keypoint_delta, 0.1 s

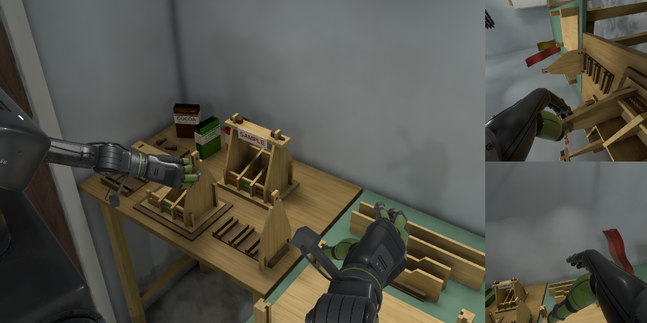R 143 581 587, -17 55 82, 84 -35 41, 96, tips 15 -12 123, 21 106 124, 4 106 125, -13 107 122, -28 104 102. L -167 862 1093, 55 48 68, -79 4 61, 4, tips 14 -37 125, 24 -55 126, 5 -56 125, -10 -43 55, -22 -42 51. Base. Camera 1027, -2 60 80, 100 4 0

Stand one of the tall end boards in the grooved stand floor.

R500500500500500501500500501 L500501500495500504504500497t500504500i500496500m500496500r500500500l501501501 B500500500
